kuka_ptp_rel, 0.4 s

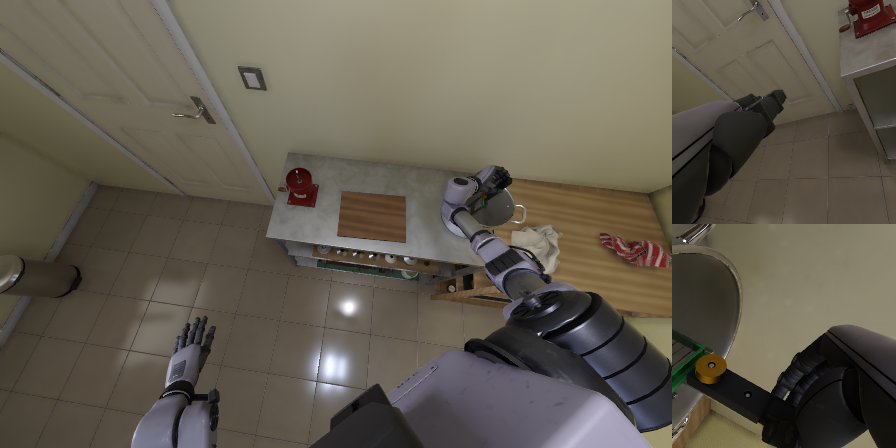R joints -3 37 56 -41 -69 34, 255 -772 278, -68 -68 -27, 71 -70 -5, 19, tips 15 29 124, 22 64 126, 5 63 125, -12 62 122, -31 61 109. L joints -38 32 130 16 -51 14, 301 340 264, 0 0 -100, -99 15 0, 28, tips 55 -104 74, 30 -143 97, 5 -150 106, -20 -144 97, -44 -120 89. Torso joints 778. Base. Head -32 69. Camera 207 -29 1005, 31 -19 -93, -53 -85 0

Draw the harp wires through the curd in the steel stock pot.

R: PTP_REL {A1 -5.04, A2 4.53, A3 -2.24, A4 3.91, A5 4.75, A6 4.15}
R: GRIP(4.6)
R: SET_thumb({thumb_x -1.3, thumb_y -0.2, thumb_z 0.1})
R: SET_little({little_x -0.1, little_y -1.6, little_z 0.2})
L: GRIP(27.8)
